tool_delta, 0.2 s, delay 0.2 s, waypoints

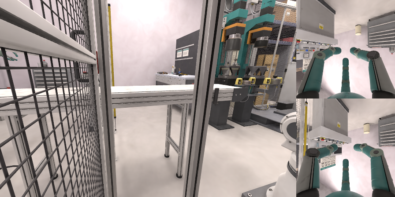R -1445 -85 1403, 28 53 80, -73 -42 53, 48, tips 0 -32 146, 28 16 147, -27 16 146. L -1785 -85 1521, 28 53 80, -91 42 3, 27, tips 0 22 147, 19 -11 147, -19 -11 147. Base. Camera 1014, 0 24 97, 100 -1 0

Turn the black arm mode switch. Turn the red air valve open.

R500500500500500500499t500500500i500500500m500500500 L500500500500500501501t500500499i500500500m500500500 B535513482
